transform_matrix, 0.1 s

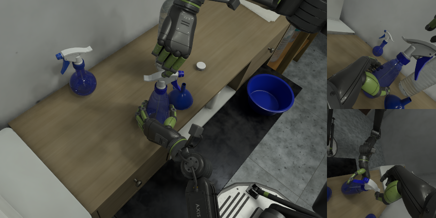R 539 113 256, 25 22 -94, -65 76 0, 20, tips 15 22 124, 15 72 125, 7 43 74, -10 40 66, -21 39 60. L 538 120 80, 61 -75 -26, -78 -63 0, 60, tips 15 -11 125, 21 -85 126, 4 -88 125, -13 -88 121, -27 -85 109. Camera 270 489 762, 31 -46 -83, -74 -67 9
right matrix: -0.712 -0.655 0.254 0.539 -0.615 0.756 0.224 0.113 -0.339 0.003 -0.941 0.256; gripper: 0.020; thumb: 0.015 0.022 0.124; index: 0.015 0.072 0.125; middle: 0.007 0.043 0.074; ring: -0.010 0.040 0.066; little: -0.021 0.039 0.060
left matrix: 0.162 -0.778 0.606 0.538 -0.208 -0.628 -0.750 0.120 0.965 -0.004 -0.264 0.080; gripper: 0.060; thumb: 0.015 -0.011 0.125; index: 0.021 -0.085 0.126; middle: 0.004 -0.088 0.125; ring: -0.013 -0.088 0.121; little: -0.027 -0.085 0.109

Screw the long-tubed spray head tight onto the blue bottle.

right matrix: -0.644 -0.730 0.229 0.543 -0.686 0.683 0.249 0.112 -0.338 0.003 -0.941 0.239; gripper: 0.016; thumb: 0.015 0.026 0.124; index: 0.015 0.067 0.125; middle: 0.007 0.044 0.074
left matrix: 0.165 -0.778 0.606 0.538 -0.207 -0.628 -0.750 0.120 0.964 -0.002 -0.265 0.079; gripper: 0.045; thumb: 0.015 -0.031 0.122; index: 0.021 -0.077 0.125; middle: 0.004 -0.081 0.124; ring: -0.013 -0.085 0.121
